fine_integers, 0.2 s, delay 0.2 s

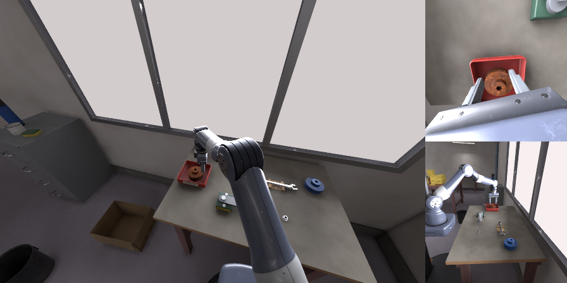R 534 372 95, 0 0 -100, -97 -24 0, 57. Base. Camera 24 178 706, 75 21 -62, 27 -96 0
53428,37238,9461,24715,-19355,-10,5749,0,0,0

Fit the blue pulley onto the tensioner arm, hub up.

54992,27481,9549,24700,-19339,-22,5749,9,-5,-4
